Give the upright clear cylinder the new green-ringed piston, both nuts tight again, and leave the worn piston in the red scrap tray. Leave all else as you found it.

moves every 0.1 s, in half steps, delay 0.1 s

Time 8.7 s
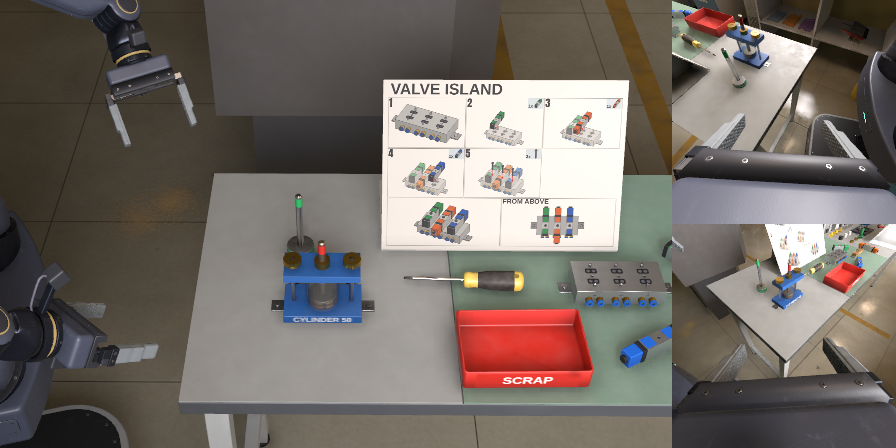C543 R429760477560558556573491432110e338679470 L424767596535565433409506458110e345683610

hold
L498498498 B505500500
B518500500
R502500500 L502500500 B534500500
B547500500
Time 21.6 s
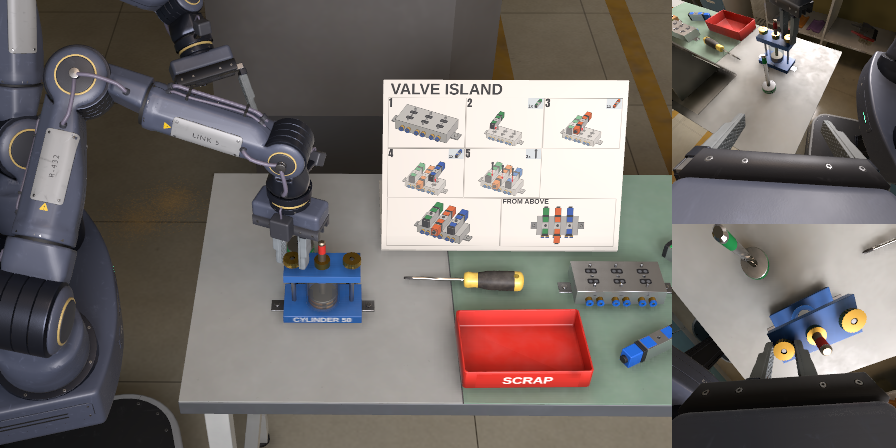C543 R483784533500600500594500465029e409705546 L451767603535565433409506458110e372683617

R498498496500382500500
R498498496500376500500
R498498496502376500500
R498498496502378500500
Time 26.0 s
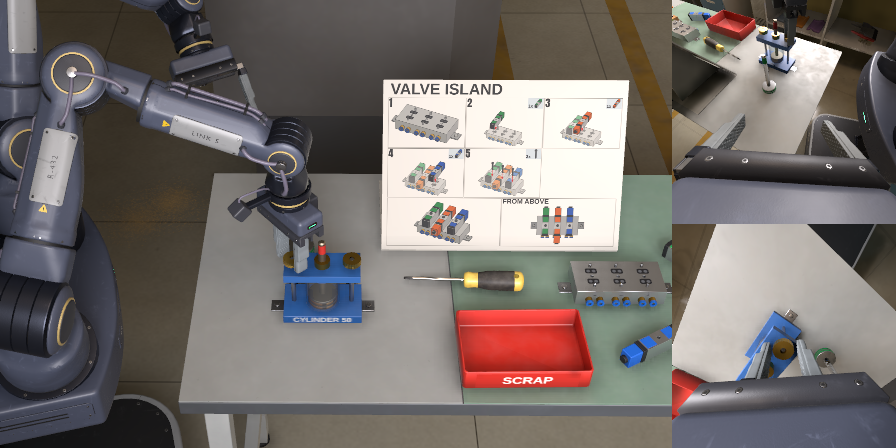C543 R483784533500600500445500583036e409703543 L451767603535565433409506458110e372683617

R500498496500622500500e502518514
R500498496500624500500e502498498
R498498498500624500500e502496496
R498500498500624500500e502502502
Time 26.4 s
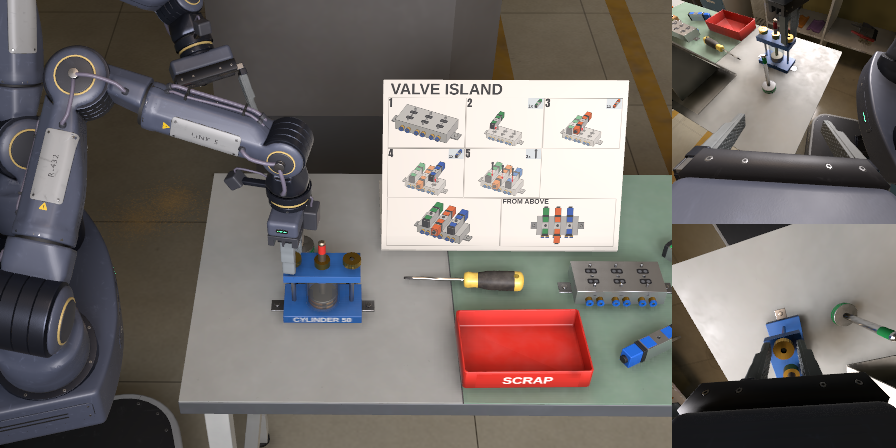C543 R483784533500600500528500596036e408706547 L451767603535565433409506458110e372683617

R498500498500626500500e502500500
R498500498502624500500e502500498
R498498498502624500500e502500498
R500498498500626500500e500502500
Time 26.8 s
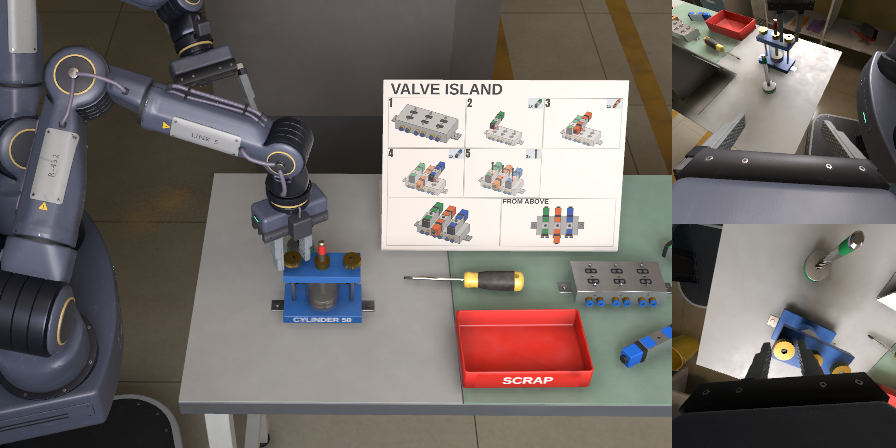C543 R483784533500600500596500529036e408707547 L451767603535565433409506458110e372683617

R500498498500616500464e502494496
R498500498500576500500e502492494
R498498496500528500500
hold
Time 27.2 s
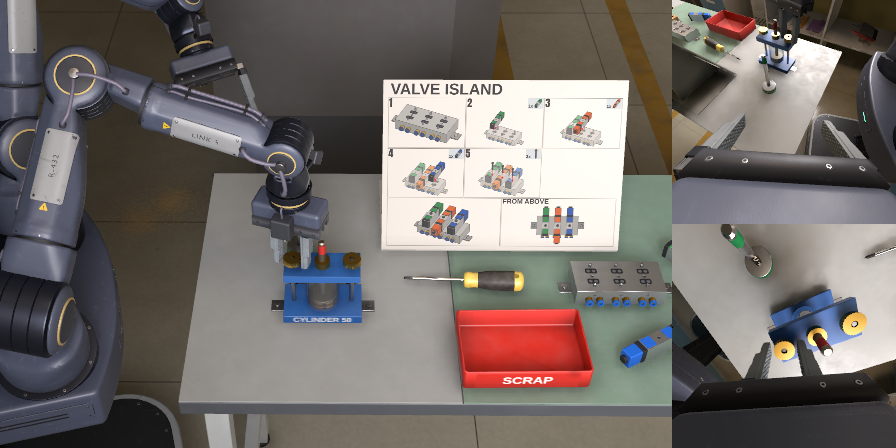C543 R483784533500600500593500464036e409706546 L451767603535565433409506459110e372683617

hold
hold
R498498498500492500500
R498498498500450500500
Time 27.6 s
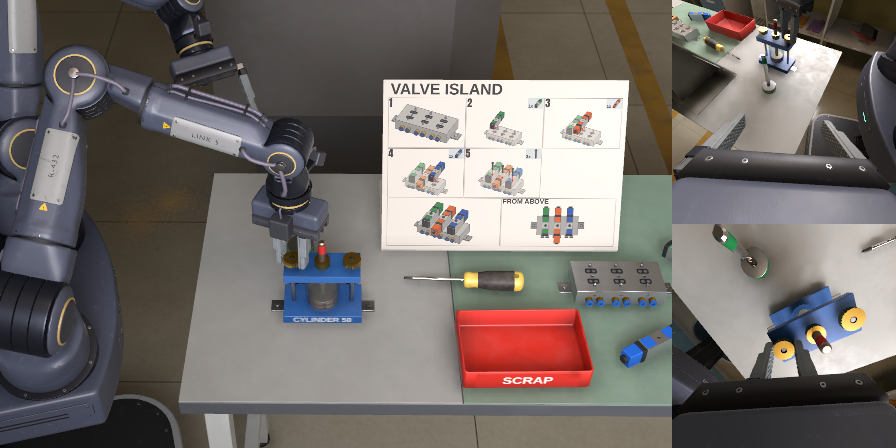C543 R483784533500600500593500463029e409706546 L451767603535565433409506458110e372683617

R498498498500406500500
R498498498500382500500
R498498498500376500500
R498498498502376500500
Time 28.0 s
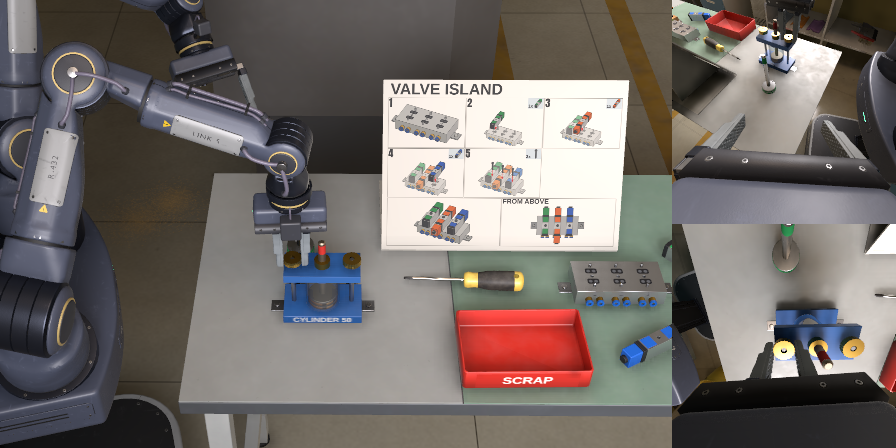C543 R483784533500600500596500528029e410698539 L451767603535565433409506458110e372683617

R498498498502376500500
R498498498500374500500
R498498498500378500500
R498498498500376500500e522470442
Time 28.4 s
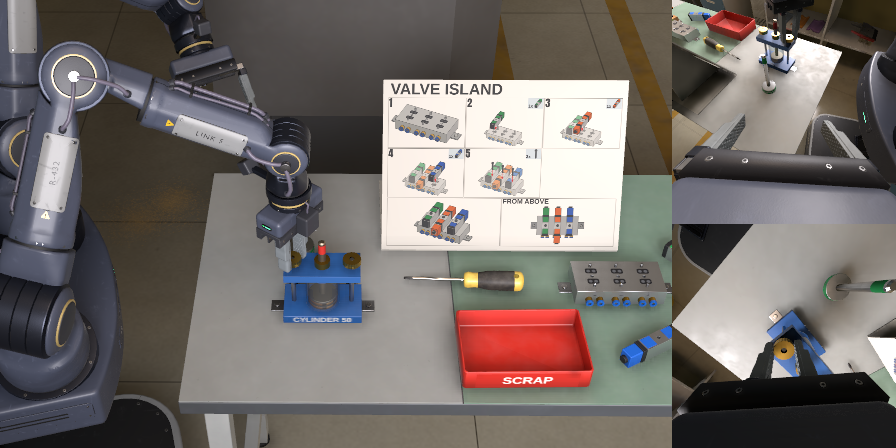C543 R483784533500600500549500587029e412693531 L451767603535565433409506458110e372683617

R498498498500378500500e518478454
R498498498500376502500e512490476
R498498498500376500500e504500498
R498498498500376500500e500502502
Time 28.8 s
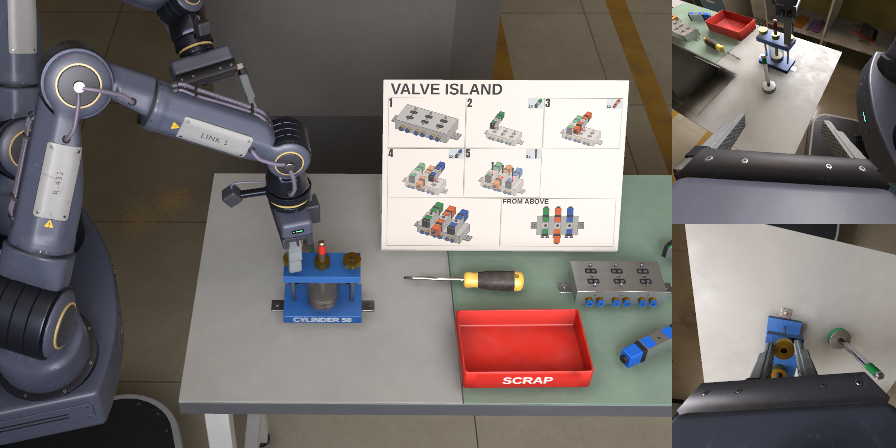C543 R483783533500600500454500589029e415688522 L451767603535565433409506458110e372683617

R498498498500376500500e502500500
R498498498500378500500e504498496
R498498498500378500500e502500500
R498498498500376500500e502502502
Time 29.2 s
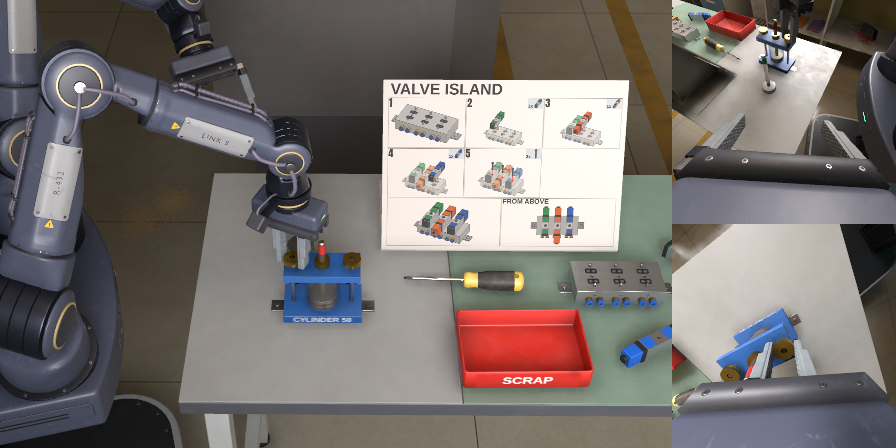C543 R483783533500600500402500520029e415688522 L451767603535565433409506458110e372683617

R498498498500378500500e502500500
R498498498500374500500e502502500
R498498498500374500500e500502500
R498498498500376500500
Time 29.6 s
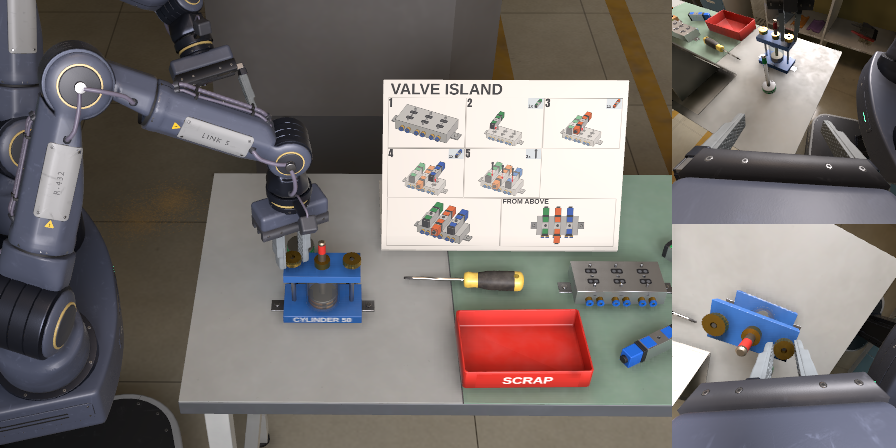C543 R483783533500600500416500446029e415688522 L451767603535565433409506458110e372683617

R498498498500376500500
R498498498500382500500
R498498498500388500510
R498498498500422500508e520490460
